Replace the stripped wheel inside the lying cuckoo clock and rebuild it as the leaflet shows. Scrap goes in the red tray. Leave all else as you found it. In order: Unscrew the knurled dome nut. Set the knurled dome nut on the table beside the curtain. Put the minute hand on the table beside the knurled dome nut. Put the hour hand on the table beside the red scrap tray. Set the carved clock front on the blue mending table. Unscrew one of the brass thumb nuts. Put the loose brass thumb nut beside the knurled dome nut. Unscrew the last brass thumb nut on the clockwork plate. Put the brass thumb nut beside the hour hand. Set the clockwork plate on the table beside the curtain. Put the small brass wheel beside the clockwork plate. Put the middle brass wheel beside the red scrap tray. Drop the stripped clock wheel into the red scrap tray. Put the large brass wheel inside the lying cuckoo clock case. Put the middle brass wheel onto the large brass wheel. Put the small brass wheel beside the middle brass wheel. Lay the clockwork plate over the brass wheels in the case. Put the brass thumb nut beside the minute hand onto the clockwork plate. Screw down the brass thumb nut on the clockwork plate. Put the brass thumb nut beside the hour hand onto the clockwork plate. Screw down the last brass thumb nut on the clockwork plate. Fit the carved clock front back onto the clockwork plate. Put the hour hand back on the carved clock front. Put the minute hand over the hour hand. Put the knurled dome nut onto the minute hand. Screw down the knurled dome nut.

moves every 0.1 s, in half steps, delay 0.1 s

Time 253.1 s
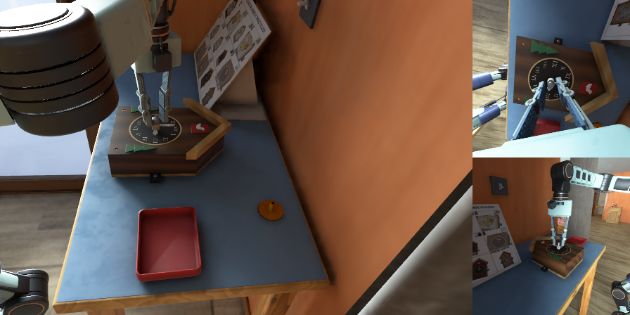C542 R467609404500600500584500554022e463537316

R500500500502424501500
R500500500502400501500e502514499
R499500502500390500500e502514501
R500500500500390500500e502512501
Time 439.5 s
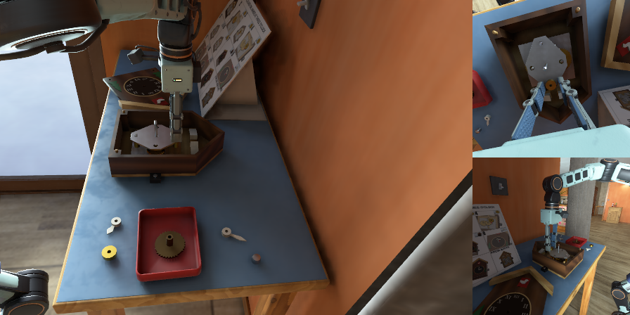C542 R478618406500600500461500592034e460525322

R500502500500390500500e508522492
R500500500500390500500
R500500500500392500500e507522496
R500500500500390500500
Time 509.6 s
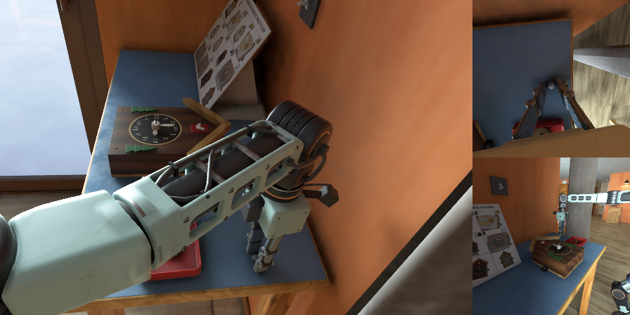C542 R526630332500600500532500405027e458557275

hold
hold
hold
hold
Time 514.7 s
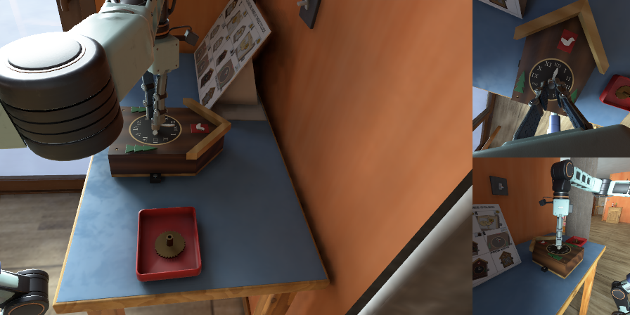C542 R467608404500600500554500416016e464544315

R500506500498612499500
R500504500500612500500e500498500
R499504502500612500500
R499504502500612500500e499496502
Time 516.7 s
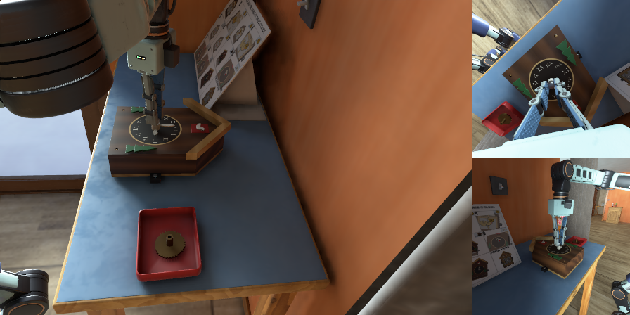C542 R467608404499600500544500590016e462532316

R503500503499588498500e495482503
R504500501501560498514
R504500501501514498511
R502500501501466498500e502508501
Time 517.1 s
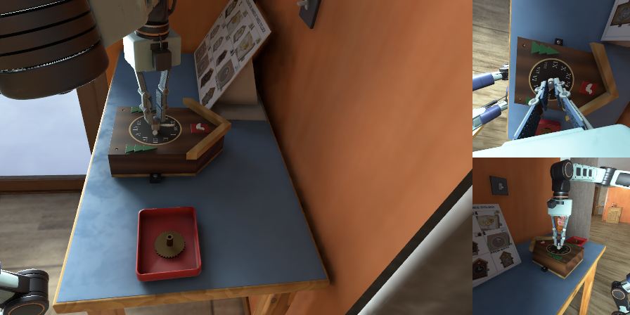C542 R467608404500600500585500553022e462529316

R499500502500426500500
R500500500500400500500e505520495
R500500500500392500500
R500500500500392500500e504518499
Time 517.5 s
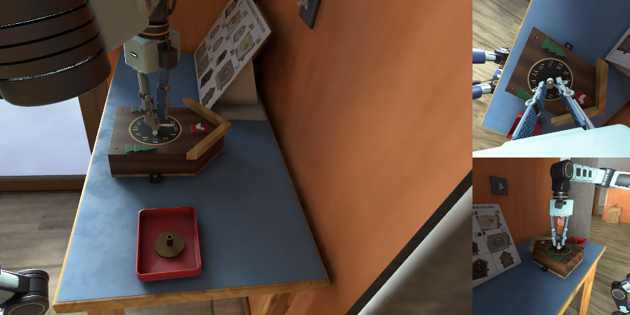C542 R467608404500600500540500592027e463532316

R500500500499390502500
R500500500499390502500e504520501
R500500500500390500500
R500502500500390500500e502514499
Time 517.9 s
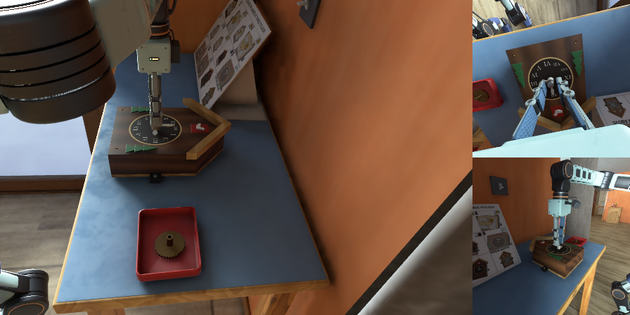C542 R467608404500600500459500591027e463536316

R500500500500390500500e502514499
R500500500500392500500e502514499
R500500500500392500500e502512501
R500500500500390500500e501510502
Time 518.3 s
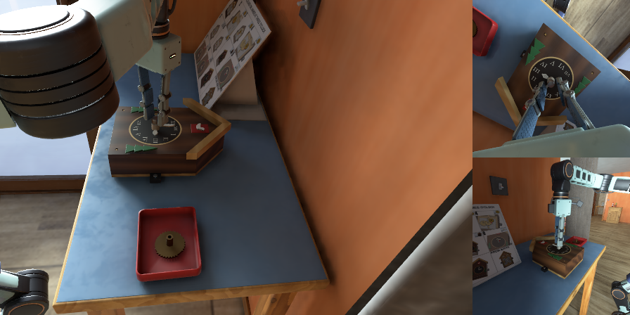C542 R467608404500600500405500531027e464539315

R500502500500390500500e501512502
R500502500500390500500e501512502
R500500500500390500500e501512502
R500500500500390500500
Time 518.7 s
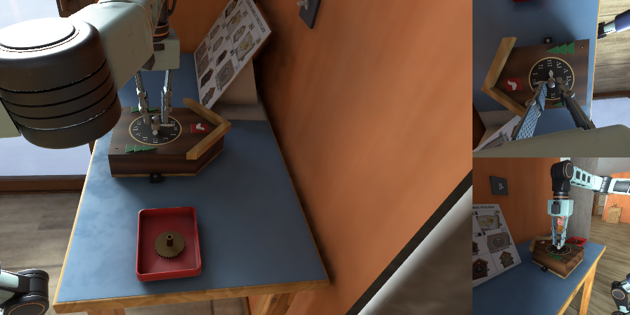C542 R467609404500600500413500450027e464542316

R500500500500390500500e501506504
R500500500500390500500e501512502
R498500499500390500500
R500500500500390500500e501506498
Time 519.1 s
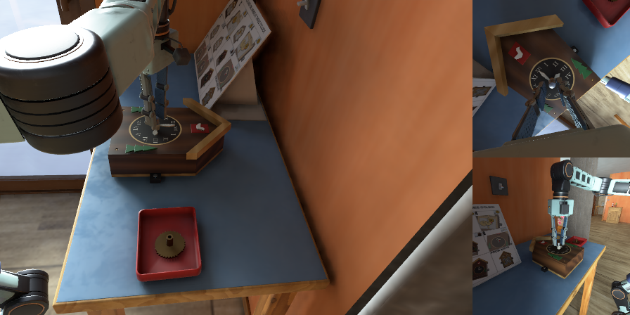C542 R467609404500600500478500402027e464543316

R500500500500388500500e501510504
R500502500500392500500e501510504
R500500500500412500500
R500500500500442500473e501506498
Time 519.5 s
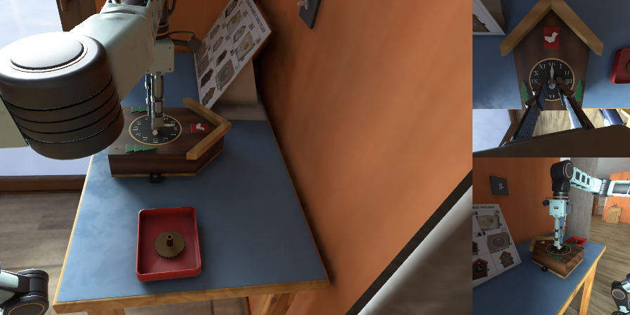C542 R467609404500600500556500417027e464545316

R500500500500490500500
R500500500500538500500
R499500502500576500500e499496502
R499500502500600500500
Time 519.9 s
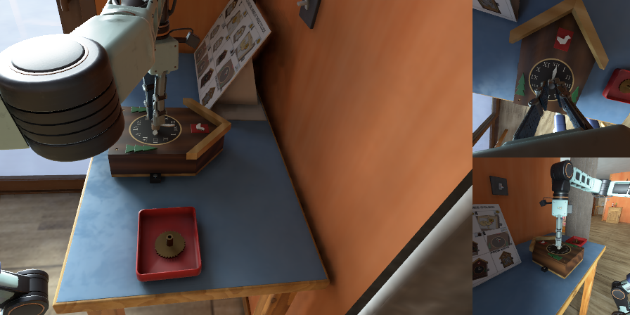C542 R467609404500600500552500414016e464545316

R499498502501608498500e499494502
R499498502501610498500
R499498502500610500500e499496502
R499498504500612500500
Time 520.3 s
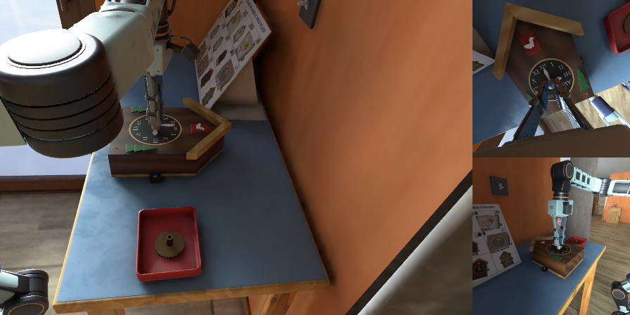C542 R467609404500600500474500403016e464543316

R499498504501612498500e499492498
R499498504501612498500
R499498504502612499500e499492502
R501498504502610499500
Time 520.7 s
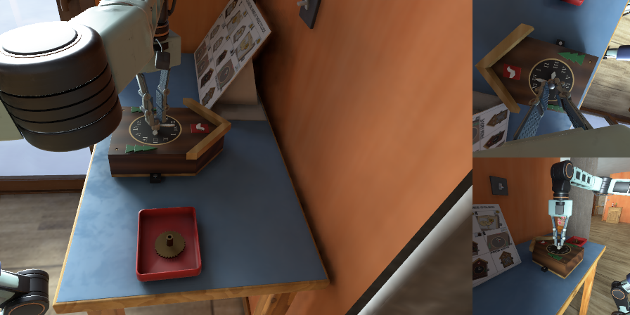C542 R467609403500600499411500455016e464541316

R500498506502610499500e499488498
R500498506502610499500e499492504
R502498507502610499500
R503498505501612498500e498486501
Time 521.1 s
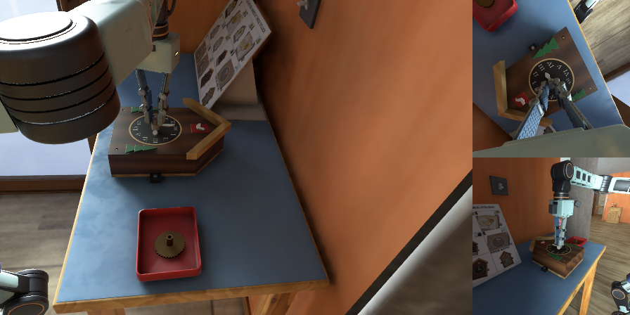C542 R467609403500600499406500535016e464538316

R503498505501612498500
R503498505501612498500e498488501
R503498505501610496500
R505498505501610496500e498488501
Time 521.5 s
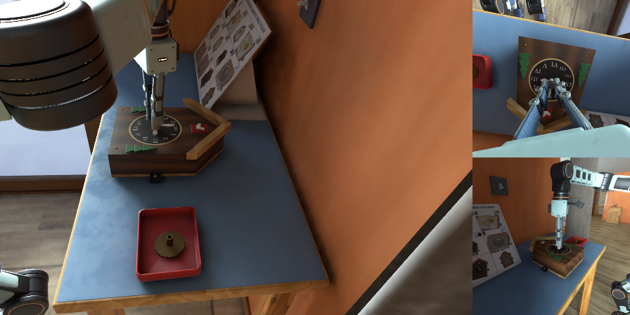C542 R467609404499600499464500593016e463535316

R505498503501612498500
R505498503502612499500e496482499
R503498503501610496500e496482499
R503498503501606496500
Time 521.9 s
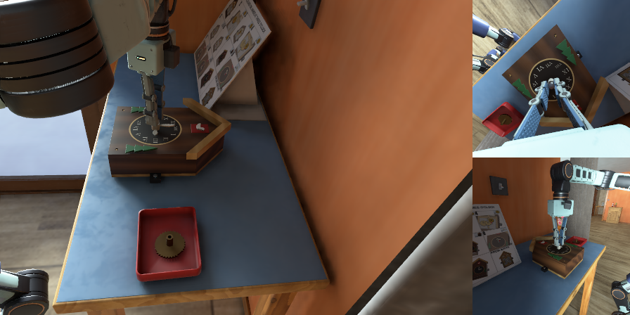C542 R467609404499600500545501590016e462532316

R503498503501590498500e496484501
R504498501501564498500
R504498501501534498500
hold
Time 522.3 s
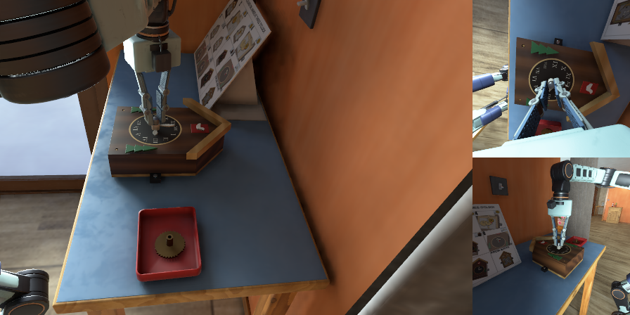C542 R467609404499600500586501550016e462530316

hold
R504498501501476498515
R504498501501450498511e502508499
R502500501500422500500e505518497
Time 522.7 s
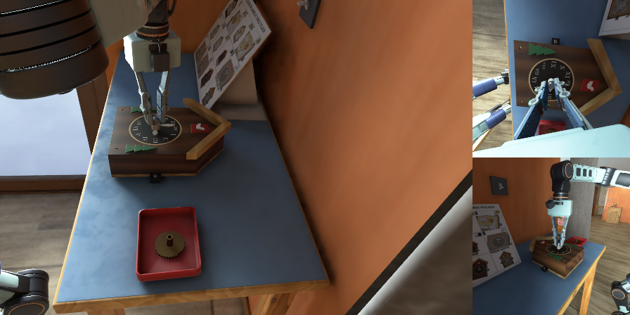C542 R467609404500600500581500559023e462530316

R500502500500402500500e505518497
R500500500500392500500e505520497
R498500499500390500500
R500500500500390500500e503514497
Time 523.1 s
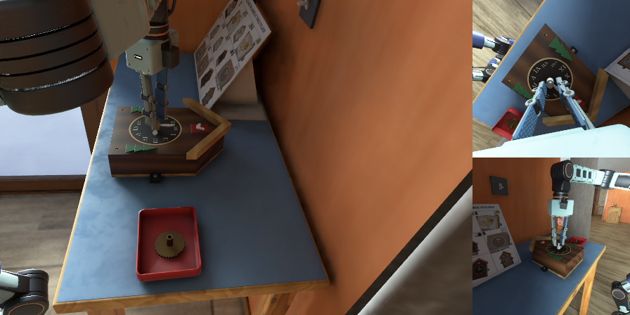C542 R467609404500600500520500598027e463534316

R500500500500390500500e504518501
R500500500499388502500
R500500500498390501500e502514501
R500500500500390500500
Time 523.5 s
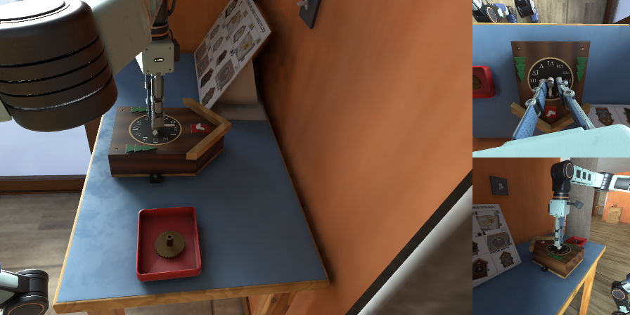C542 R467609404500600500450500586027e463536316

R500502500500390500500e502516499
R501500498500390500500
R500500500500390500500e501510502
R500500500500390500500e502514501
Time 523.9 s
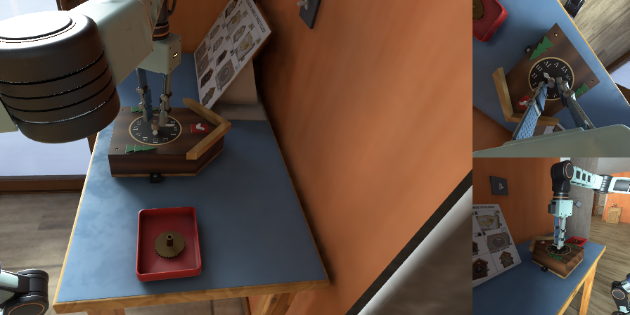C542 R467609404500600500401500510027e464540315

R499500502500390500500e501512502
R500500500500390500500e501510502
R500500500500390500500e501508504
R500500500500390500500e501510504
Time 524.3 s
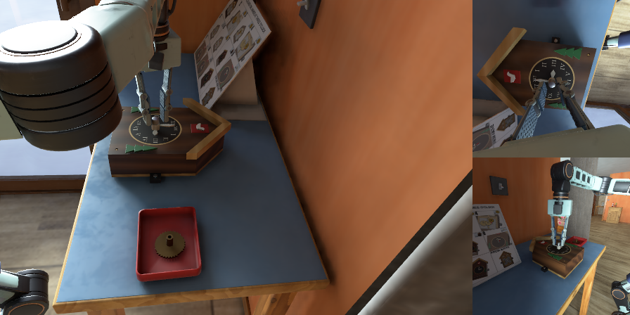C542 R467609404500600500425500434027e464542316

R500500500500390500500
R500500500500390500500e501506498
R500500500500390500500e501512502
R498502499500390500500
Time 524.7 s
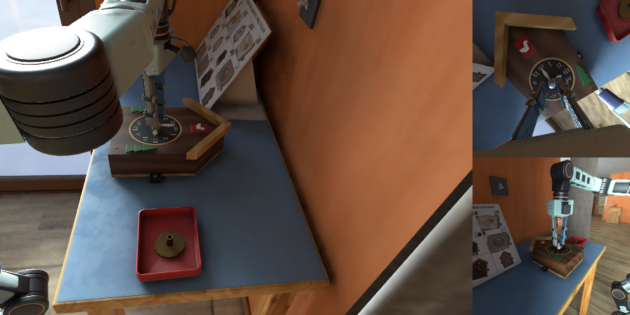C542 R467609404500600500500500400027e464544316

R500500500500394500500e501508498
R500500500500412500500
R500500500500442500473
R500500500500490500500
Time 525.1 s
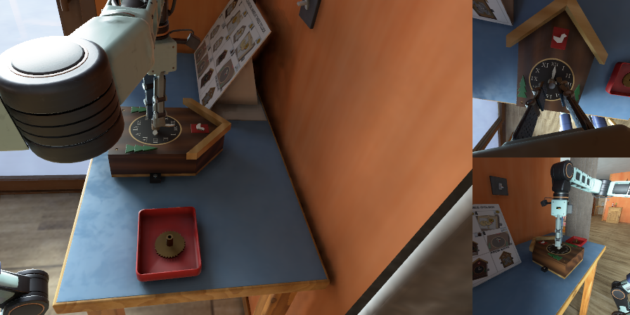C542 R467609404500600500565500424027e464545316

R500500500500538500500e500502500
R500500500500576500500
R499500502500600500500e499494502
R499500502500610500500e500498500
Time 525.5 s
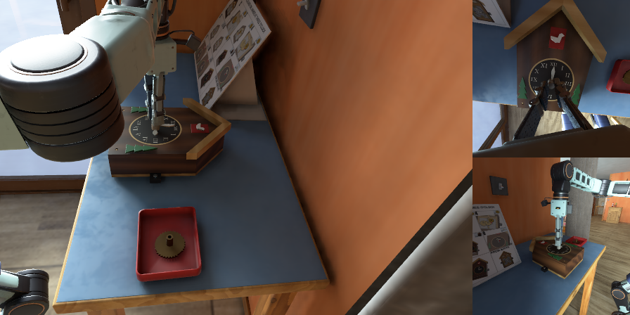C542 R467609404500600500535500406015e464544316

R499500502501610498500
R499500502501610498500e499490504
R499500504500610500500e499494504
R499500504500612500500e499494504
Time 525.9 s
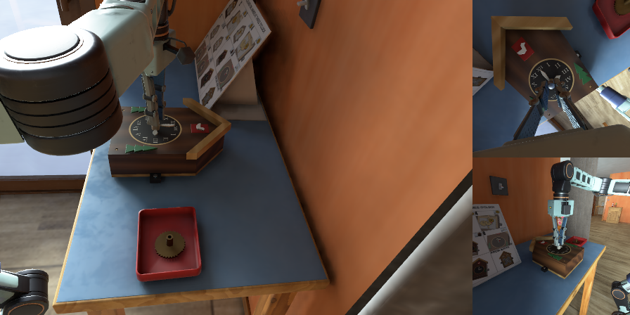C542 R467609404500600500464500407015e464543316

R499500504501610498500e499496502
R501500504501610498500
R501500504502610499500e499488498
R501500504502610499500e499492496
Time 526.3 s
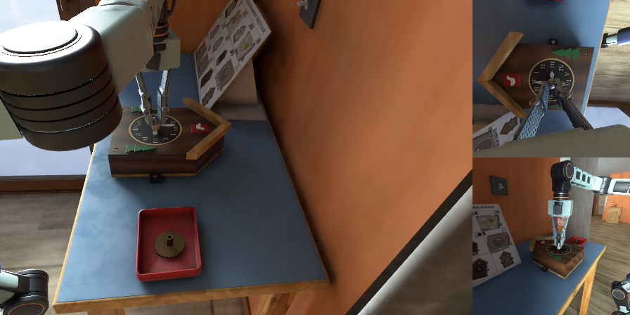C542 R467609403500600499403500475015e464541316

R501500504502610499500e499490498
R503500505501610498500e498488499
R503500505501612498500e498488499
R503500505501612498500e498488499
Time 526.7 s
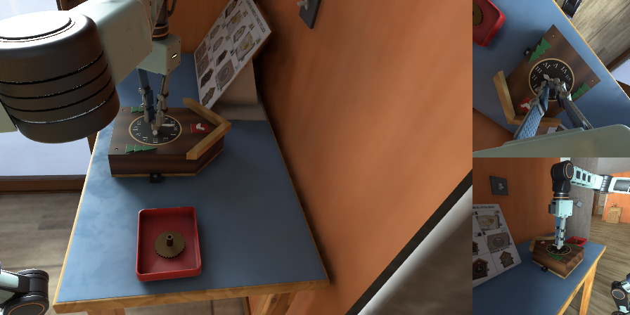C542 R467609403499600499416500554015e464538316

R503500505501612498500
R503498505501610496500e498486501
R503498505501610496500
R505498503501610498500e497486503
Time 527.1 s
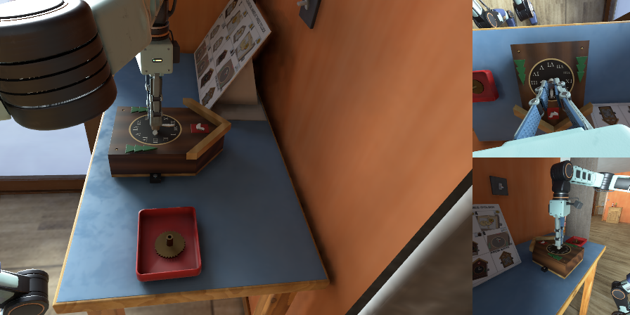C542 R467609404500600500484500599015e463535316

R505498503501612498500
R505498503501612498500e496482501
R503498503501606498500
R503498503501588498500e497486503
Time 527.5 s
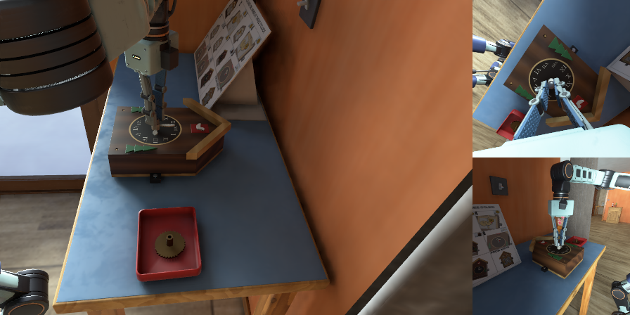C542 R467609404499600500562501578015e462532316

R504498501501560498514
R504498501501510498512
R502500501501464498500e501506502
R500500500500426500500
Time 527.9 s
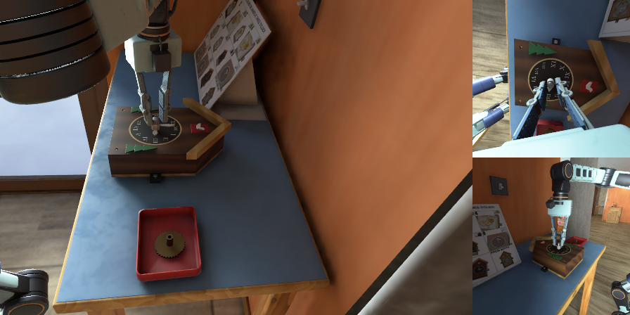C542 R467609404500600500581500559027e462531316

R500500500500400500500e504518499
R500500500500392500500
R500502500500392500500e504520499
R500500500500388500500
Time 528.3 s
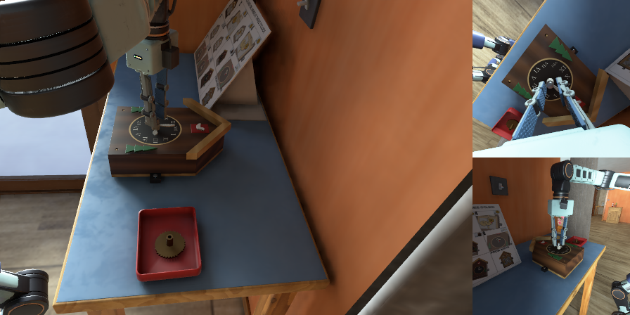C542 R467609404500600500531500595027e463533316

R500500500500388500500e503518503
R500500500500390500500
R500502500500390500500e502514499
R500500500498390499500e502514501
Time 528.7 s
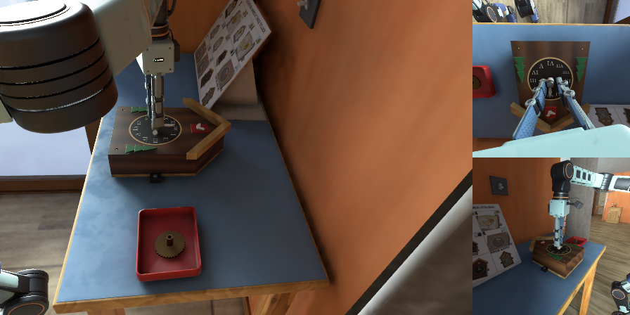C542 R467609404500600501441500581027e464538315

R498500499498390499500e502514501
R500500500499390502500e502514501
R501500498499390502500
R500500500500390500500e501510502
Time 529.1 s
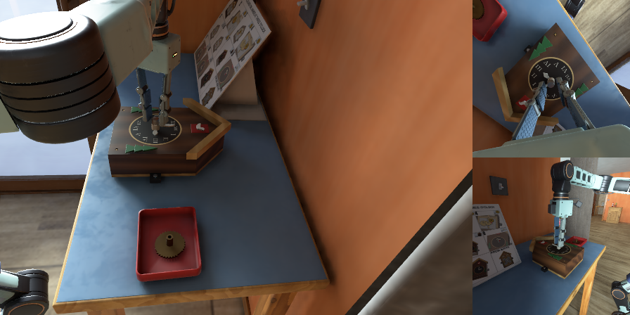C542 R467609404499600500401499510027e464540316

R499500502500390500500
R500502500500388500500e501512502
R500500500500390500500e501514502
R500500500500390500500
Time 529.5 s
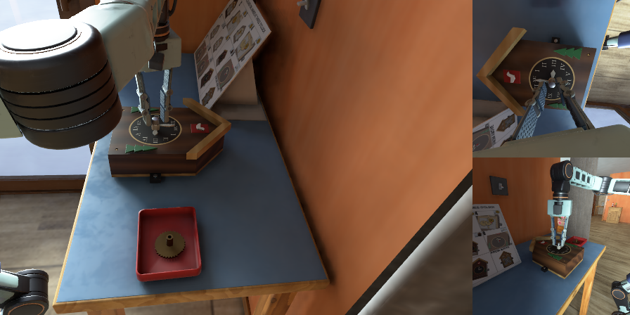C542 R467609404500600500426500433027e464543316

R500500500500392500500e501506498
R500500500500390500500e501514502
R500500500500390500500
R500500500500390500500e501506498
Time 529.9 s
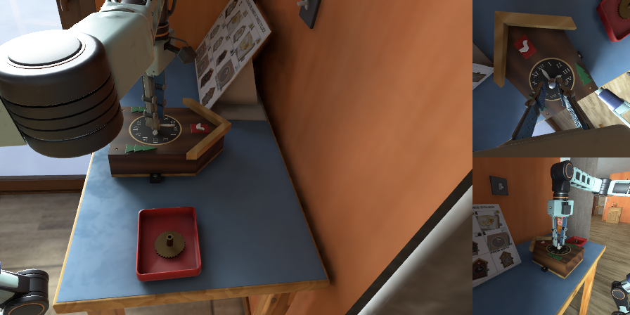C542 R467609404500600500499500400027e464544316

R498500499500390500500
R500502500500390500500e501506498
R500500500500394500500e501508498
R500500500499414502500
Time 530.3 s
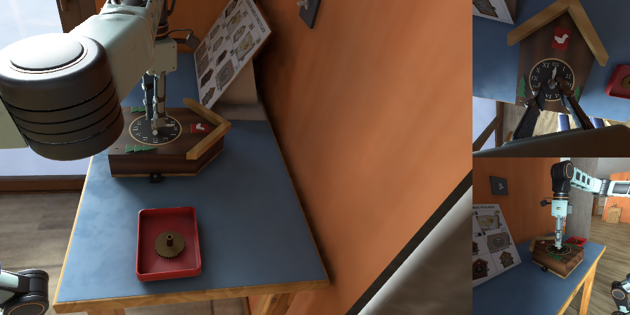C542 R467609404500600500574500432027e465546316

R500500500500436500500e501506504
R500500500500466500500
R500500500500490500500
hold
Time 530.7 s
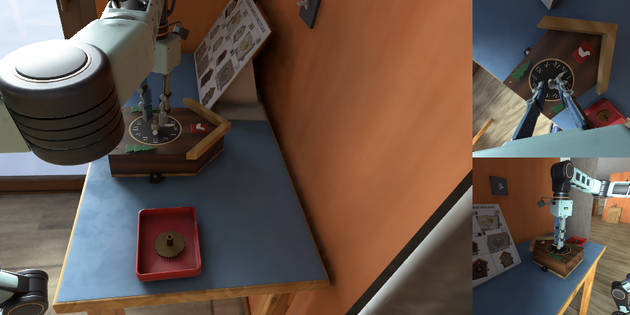C542 R467609404500600500594500466027e465546316

R500500500
R501500498500504500473
R501500498500524500500
R500500500500548500500
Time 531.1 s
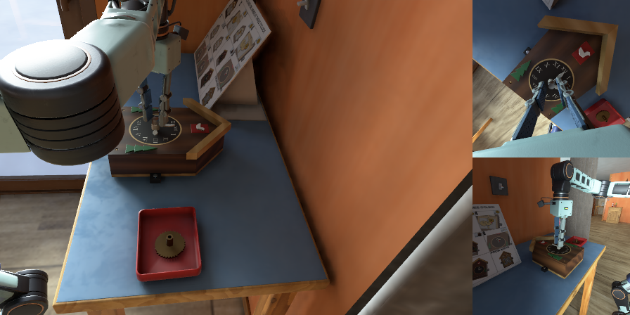C542 R467609404500600500593500463026e465546316

R499500502500576500500e499498502
R499500502500598500500e499500502
R499500502501608498500e499498502
R499500502501610498500
